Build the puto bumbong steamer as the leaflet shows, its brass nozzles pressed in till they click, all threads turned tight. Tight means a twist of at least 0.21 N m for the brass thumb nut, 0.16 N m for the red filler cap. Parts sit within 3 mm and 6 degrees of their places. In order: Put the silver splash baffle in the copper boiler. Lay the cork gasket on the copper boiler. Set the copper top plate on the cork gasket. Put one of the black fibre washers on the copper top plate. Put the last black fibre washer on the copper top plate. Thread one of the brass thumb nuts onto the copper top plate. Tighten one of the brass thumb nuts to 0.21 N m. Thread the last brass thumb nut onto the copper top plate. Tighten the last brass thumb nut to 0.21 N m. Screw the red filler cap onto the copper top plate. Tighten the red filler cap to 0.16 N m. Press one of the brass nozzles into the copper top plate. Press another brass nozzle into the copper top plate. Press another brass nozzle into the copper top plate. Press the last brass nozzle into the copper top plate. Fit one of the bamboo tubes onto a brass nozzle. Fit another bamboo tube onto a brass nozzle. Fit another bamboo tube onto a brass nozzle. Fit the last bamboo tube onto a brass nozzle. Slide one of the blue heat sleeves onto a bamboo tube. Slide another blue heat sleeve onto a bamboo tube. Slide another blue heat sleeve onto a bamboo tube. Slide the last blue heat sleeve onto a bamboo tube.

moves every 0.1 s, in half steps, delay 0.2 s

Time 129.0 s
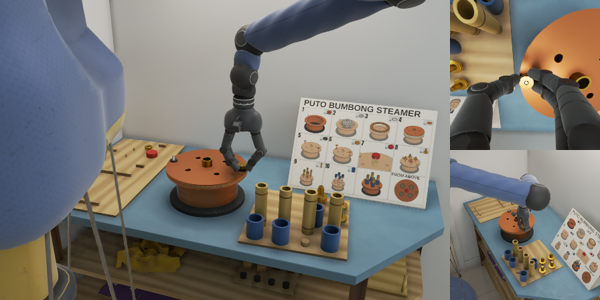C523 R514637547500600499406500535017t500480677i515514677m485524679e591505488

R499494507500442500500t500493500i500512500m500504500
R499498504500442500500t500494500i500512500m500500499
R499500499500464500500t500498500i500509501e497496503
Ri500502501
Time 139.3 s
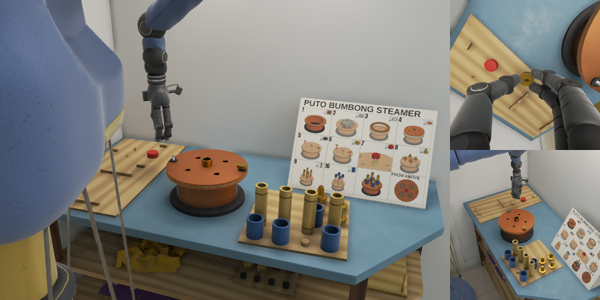C523 R446635602500600501538501408017t500480676i515520678m485519678e518477557

R534482424497398500500
R532482423497398500500
R532484426499398499500
R531488427499400499500e503460489
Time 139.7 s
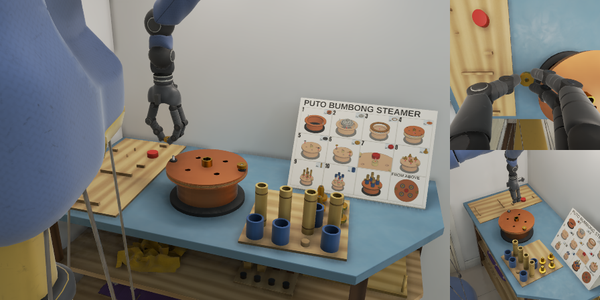C523 R455630583500600501596500472017t500480676i515520678m485519678e522464554

R529494429497404500500e515478487
R527500434497412500500e539504482
R521508449499434499500e542524485
R511510471499464499500e531530491
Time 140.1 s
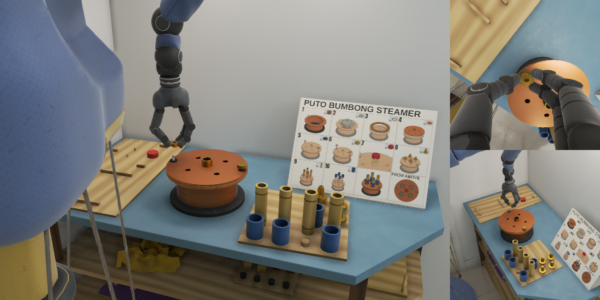C523 R461628567500600501589500546017t500480676i515520678m485519678e525455550

R503506489497484500500e518522495
R497500497
hold
hold
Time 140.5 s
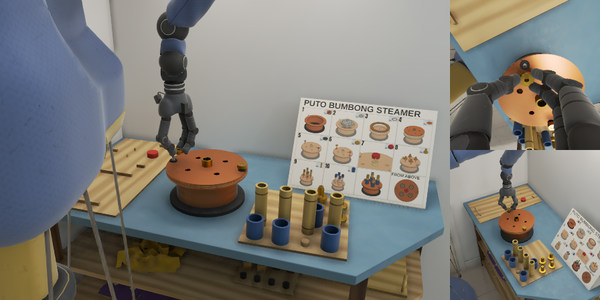C523 R465630560500600500569500572017t500480676i515520678m485519678e531460548

hold
hold
R490500502e506516500
R482500507501500499500e506526503
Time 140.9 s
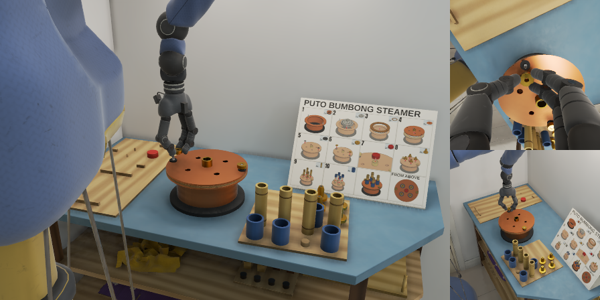C523 R465630560500600500568500573017t500480676i515520678m485519678e531460548

R480502509e504528504
R483502506e510528501
R487502502e513528498
R493502502e518526495
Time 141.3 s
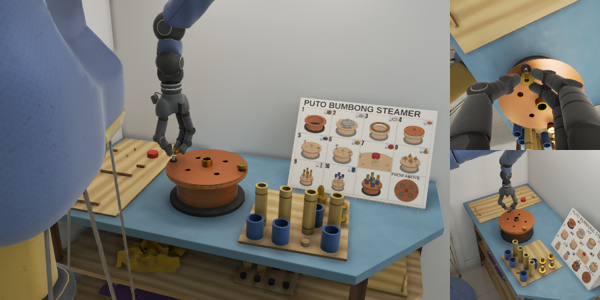C523 R462631561500600500568500573017t500480676i515520678m485519678e532463549

R497500500e521526492
R497502497e521528492
R497502497e522530491
R497502500e522528491
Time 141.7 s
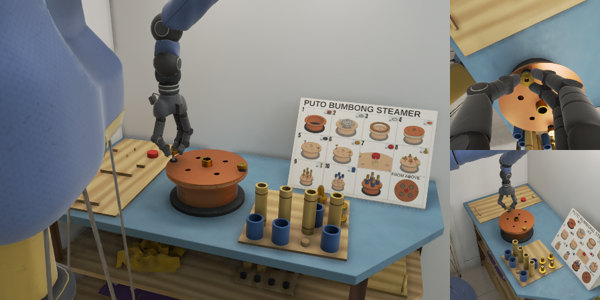C523 R461632562500600500568500573017t500480676i515520678m485519678e535469548

R497504497e518528493
R497504497e518528493
R497502497e518524493
R497504497e520526491
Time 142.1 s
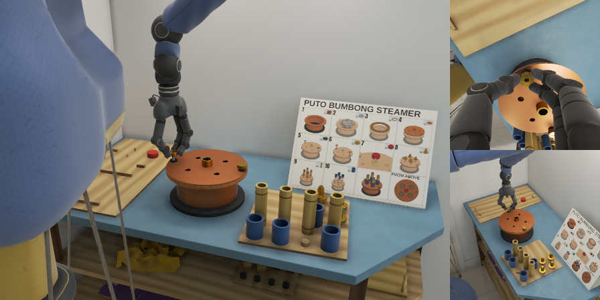C523 R461633562500600500568500573017t500480676i515520678m485519678e538474547

hold
hold
Rt500512496m500488495
hold
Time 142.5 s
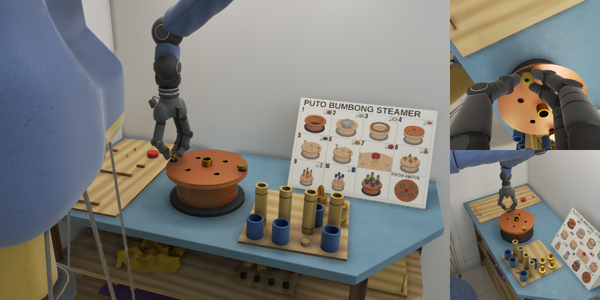C523 R461634562500600500568500573016t500481676i515520677m485519678e541479545

hold
R497500497500504500500e510512496
R497502497500508500500e517530491
R497504497500512500500e518536490
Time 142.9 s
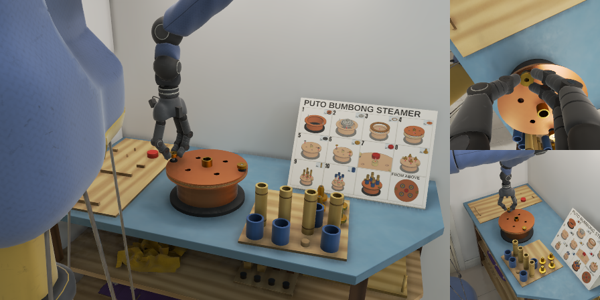C523 R461634562500600500568500573017t500480676i515520677m485518677e541479545

R498506496500518500500
R497500497500548500500
R496500499500582500500
R496500499500596500500
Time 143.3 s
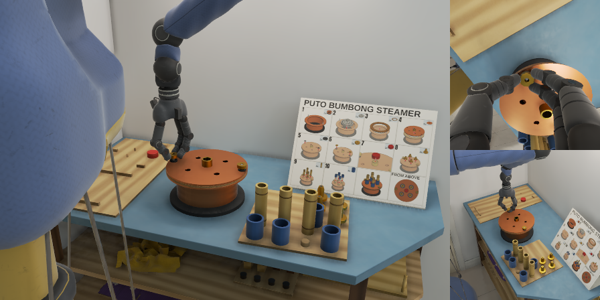C523 R461635562500600500574500568016t500481676i515520677m485519677e544484544

R497500500501600499500
R497500500501598499500
R497500500500598500500t500511496m500489497
R497500500500598500500e514528488
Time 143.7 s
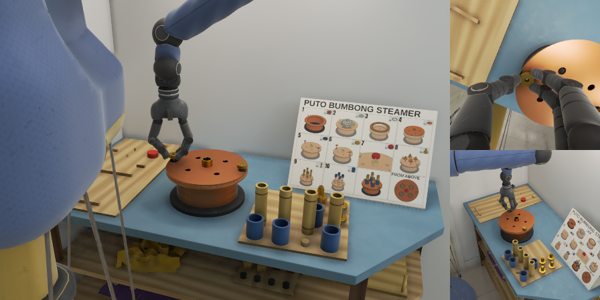C523 R460635563500600500600500505016t500481676i515520677m485519677e547490542

R499500499501598499500
R499500499501598499500e512524490
R500500500501598501500
R500500500501600501500e517522485
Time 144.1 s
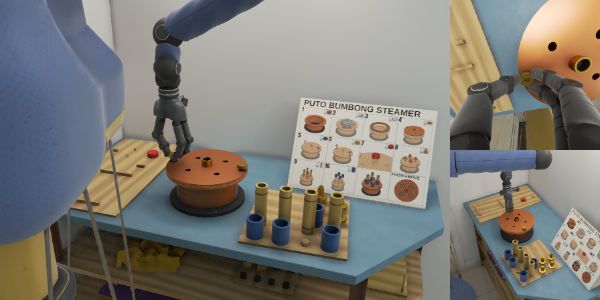C523 R460635564500600500577500436017t500480676i515520677m485518678e549496540

R501500499501598499500
R501500499501598499500
R501500499500596500500
R501500499500592500500e510518490
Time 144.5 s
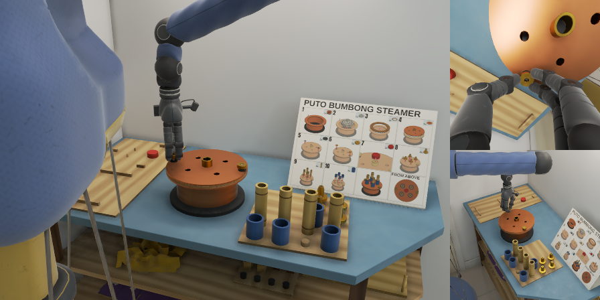C523 R461635564500600500513500401017t500480676i515520677m485518678e552500537

R500500497501588499500e500500500
R500500497501590499500
R501500496500592500500e508512491
R501500496500592500500
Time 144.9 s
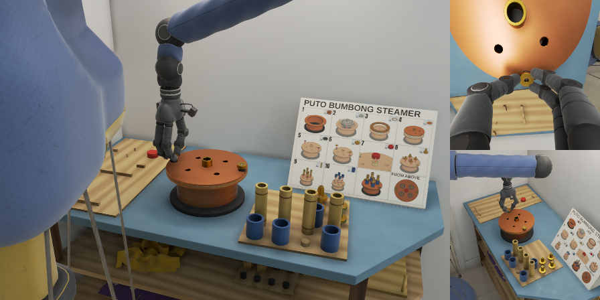C523 R462635564500600500445500417017t500480676i515520677m485518678e553503536

R501500496500594500500
R500500494500594500500
R500500494501592499500e505520491
R500500494501592499500
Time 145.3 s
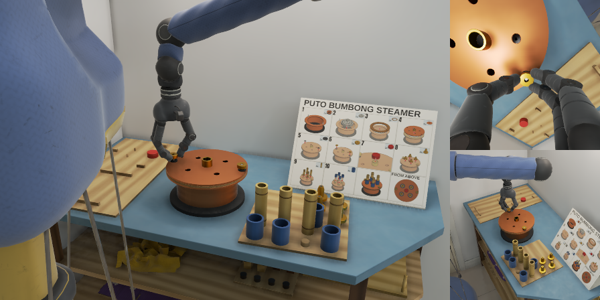C523 R462635564500600500407500464017t500480676i515520677m485518678e555507534

R498500493500594500500e507518490
R498500493500594500500
R498500493500592500500
R496500493500592500500e505518491
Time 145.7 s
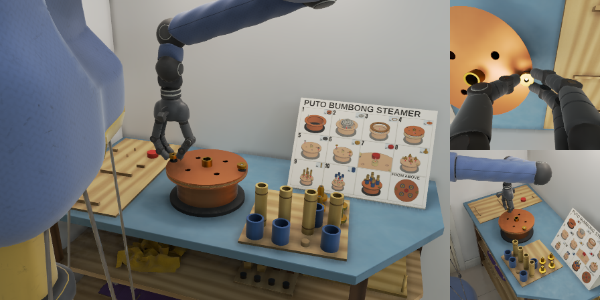C523 R462635563500600501410500543017t500480676i515520677m485518678e556510532

R496500493500592500500e503512494
R496500493500594500500
R494500494500594500500
R494500494500582500500
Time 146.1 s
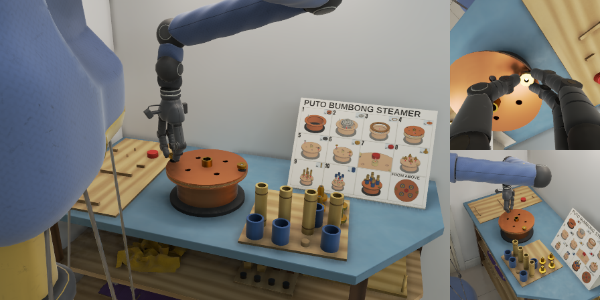C523 R462636563500600501451499587017t500480676i515520677m485518678e557514531

R497500494499546499500
R497500494499514499500
hold
hold
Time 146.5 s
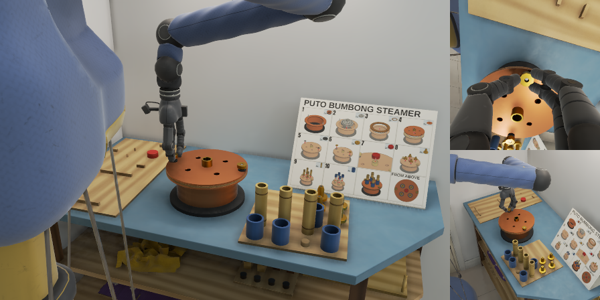C523 R461636562500600500514500599016t500480676i515520677m485519678e557518530

hold
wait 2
R497500494500496500500t500507497i500494498m500493497e499486504
R497500494500494500500t500502500i500498500m500498500e499478507
R498498496500490500500t500499500i500501500m500501500e500478506
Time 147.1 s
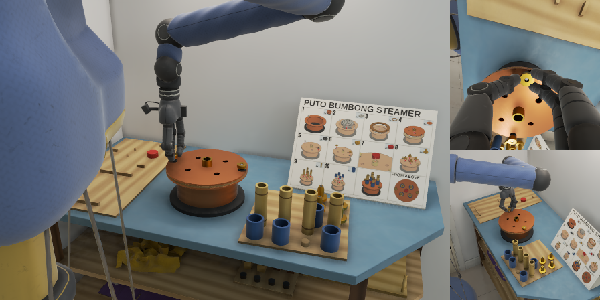C523 R461636562500600500515500599016t500480676i515520677m485519678e557518530

R498496496499482501500t500497500i500502500m500502500e499480504
R498498496497452500500t500496500i500503500m500503500
R499496499500422500500t500494500i500504500m500506500e499480504
R500494500500410500500t500494500i500505500m500507500
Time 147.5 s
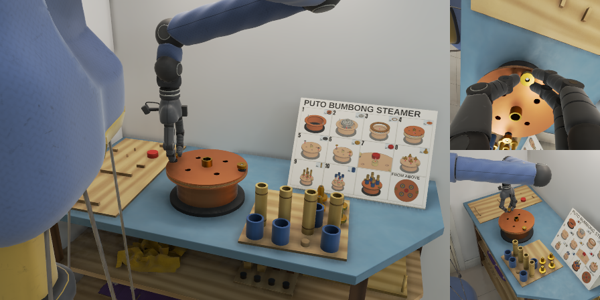C523 R462635562500600500502500600022t500478676i515524678m485521678e556512532

R500494500500406500500i500504500m500506500
R500496500500406500500i500501500m500502500e499480504
R499496501500406500500i500499500
R500494503499406499500m500499500
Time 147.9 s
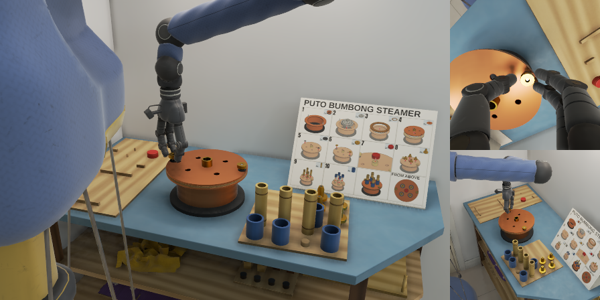C523 R462635562500600500439500579034t500472676i515528678m485528678e556509533

R500496500499408499500e497480506
R499498501500408500500
R497498503500408500500
R497498500500412500500e501500499
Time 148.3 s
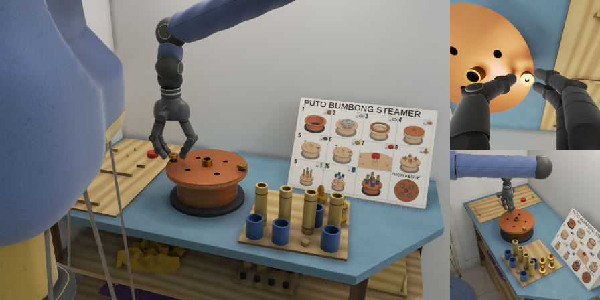C523 R462635563500600500402500519033t500472676i515527678m485527678e554504535

R496496502500414500500
R496498502499412499500
R496498502499408499500
R494498500500406500500e493480507
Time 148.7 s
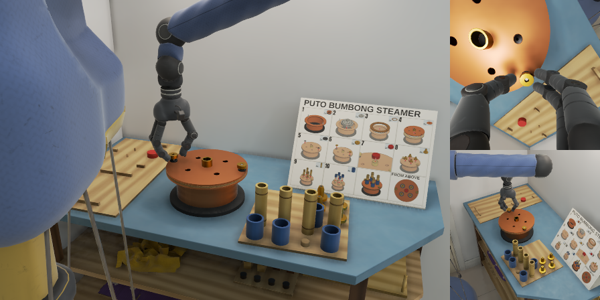C523 R462635564500600500412500453033t500472676i515527678m485527678e554502536

R496498499500406500500
R496496499500404500500
R494498497500404500500e493480507
R494498497500404500500
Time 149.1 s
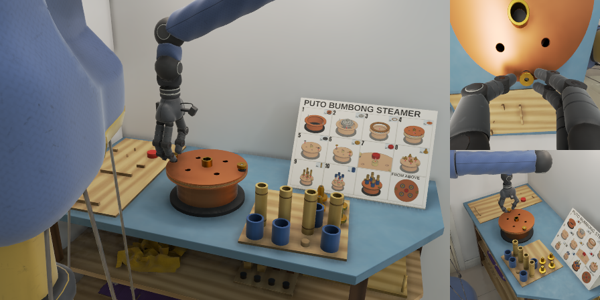C523 R461635564500600500464500407033t500472676i515527678m485527678e551498538

R494496497499404499500
R496498496499404499500e490476510
R496498496499404501500
R496498496500404500500
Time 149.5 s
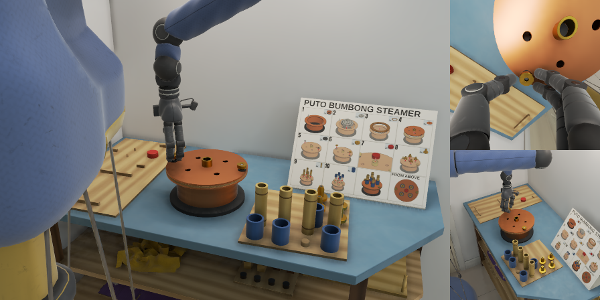C523 R461635564501600500528500404033t500472676i515527678m485527678e549493540

R496498496500404500500
R497498494500404500500e485472510
R498496496500404500500
R498496496499402499500
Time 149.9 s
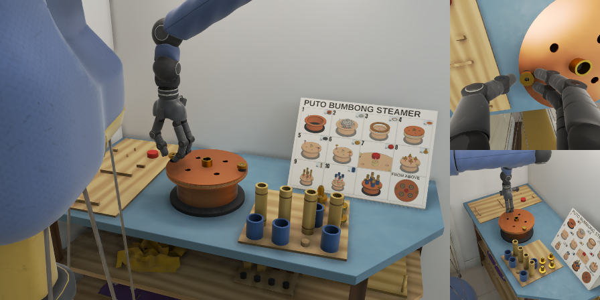C523 R460635563500600500590500456033t500472676i515527678m485527678e546489542

R498496496499404499500
R500498494499404501500e490480504
R501500496499406501500
R501504496500404500500
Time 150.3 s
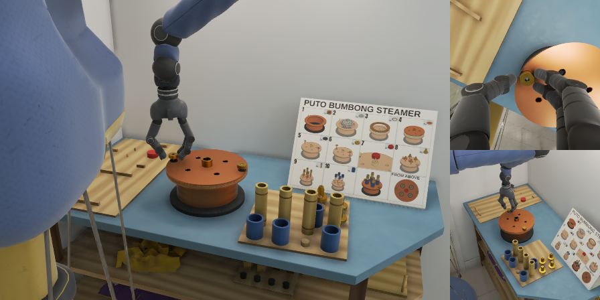C523 R460635562501600500596499528033t500472676i515527678m485527678e542483545

R498506496500414500500e483486509
R500502497500450500500
R499498499500484500500
R500498497
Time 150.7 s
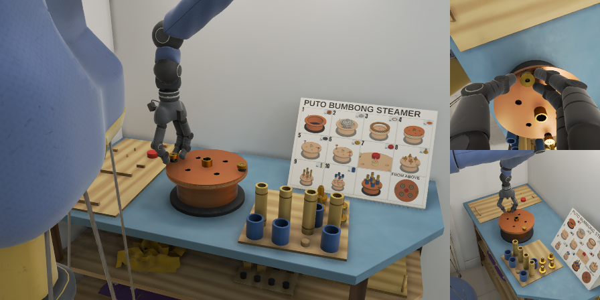C523 R461637562500600500559500581033t500472676i515527678m485527678e539478547

hold
Rt500504500i500495500m500495500
R497496500e510510496
R497496500500502500500t500504500i500495500m500495500e515518493
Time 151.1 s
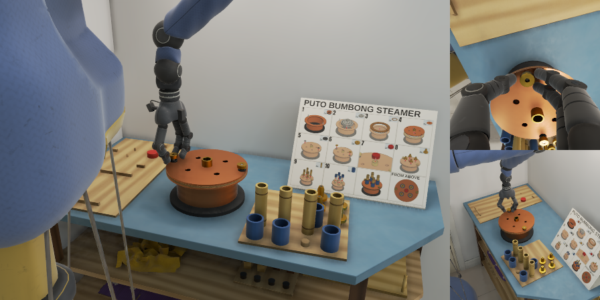C523 R461637562500600500556500583033t500472676i515527678m485527678e539477547

R497498500500504500500t500504500i500495500m500495500e517526491
R497498500500504500500t500504500i500495500m500495500e518530490
R497498497500504500500t500504500i500495500m500499500e518526490
R497498497500506500500t500502499i500498499m500498499e518526490
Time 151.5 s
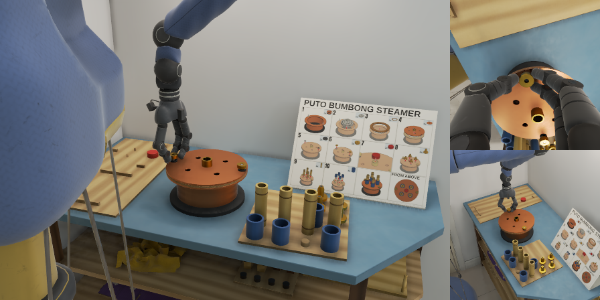C523 R461637562500600500558500582022t500477676i515521678m485521678e541480546

R497498497500510500500t500506497i500494497m500494497e520530491
R497498497501520499500t500509497i500493497m500492497e518530490
R496498499501552499500t500508497i500492497
R496498499500582500500t500509497i500491497m500493498
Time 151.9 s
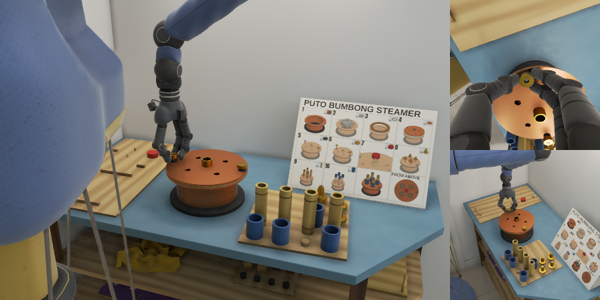C523 R461637562500600500563500577018t500479676i515520678m485520677e544486543

R497496500500594500500t500510496i500491497m500492498e515522490
R496496502501594499500t500511496i500490497
R496496502501596499500
R499498501503598500500m500492497
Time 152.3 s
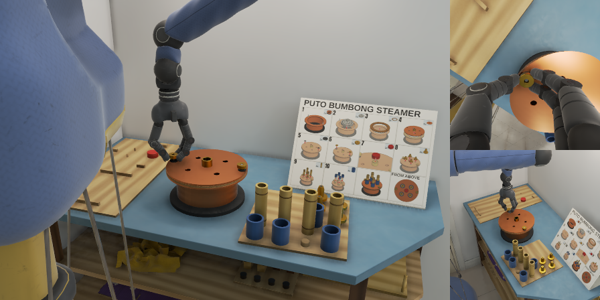C523 R461637563500600500593500536017t500479676i515519678m485519677e547491542

R499498501503598500500e514522488
R499496501500596500500
R499498501500596500500
R499498501501596499500e514526488
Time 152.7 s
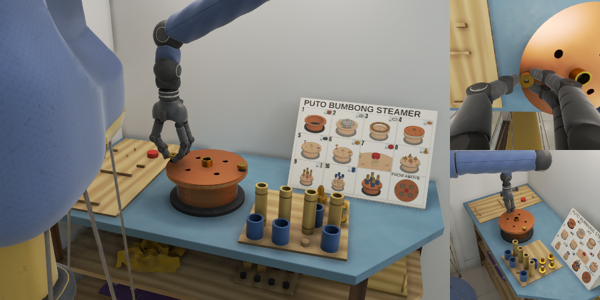C523 R460637563500600500590500456017t500480676i515519678m485518677e549497540

R501496501501596499500
R501496501501596499500e512516490
R501496499501590499500
R501498499501588499500e512514490
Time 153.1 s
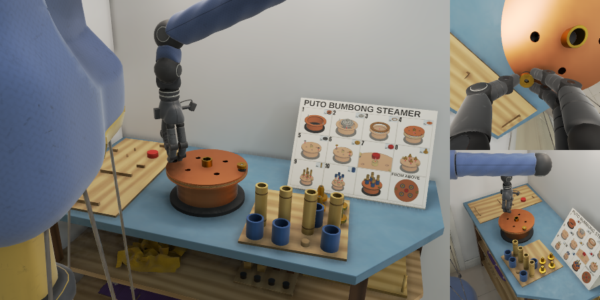C523 R461637564500600500537500407017t500480676i515519678m485519677e552502537

R501498499500588500500e508500494
R503496497500592500500
R503496497501594499500
R501498496501596499500e511520488
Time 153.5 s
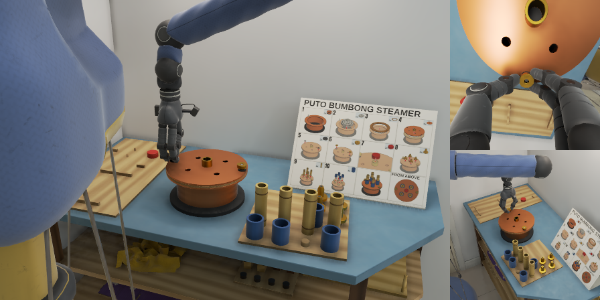C523 R461637564500600500478500402017t500480676i515519678m485519677e553504536

R501496496501596499500
R501496496501596499500e511518488
R500498494500596500500
R500498494500596500500e508520488
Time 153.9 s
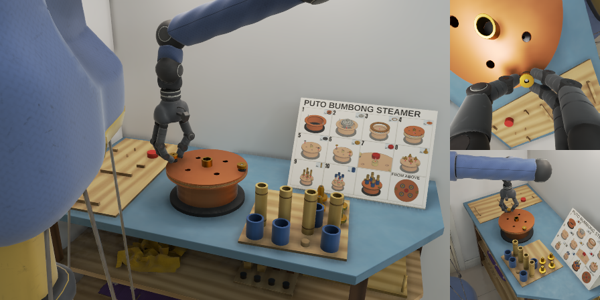C523 R462637564500600500413500450017t500480676i515519678m485519677e555508534

R500496494501596499500
R498496493501592499500e505516491
R498498493500592500500
R497498494500592500500
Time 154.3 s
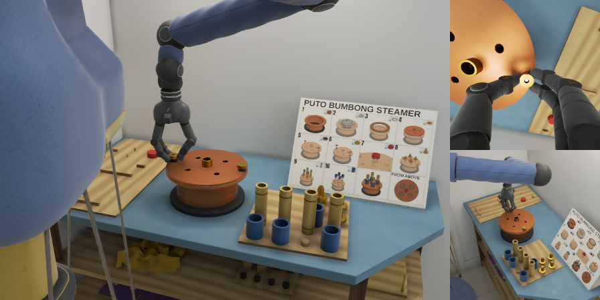C523 R462637563500600500401500512017t500480676i515519678m485519677e556512532

R497496494501592499500e503514494
R497496494501592499500
R494498494500592500500
R494498494500592500500e504514493
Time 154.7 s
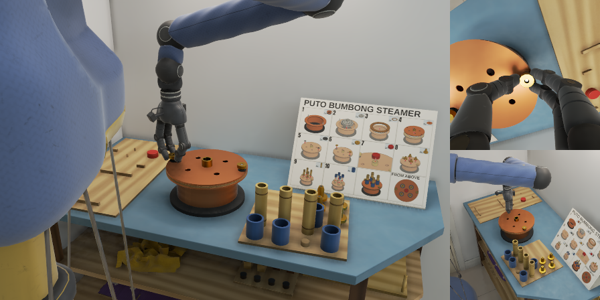C523 R462637563500600501439500579017t500480676i515520678m485519677e557515531

R496496496500592500500e503512494
R496496496500580500500
R496496496500546500500
hold
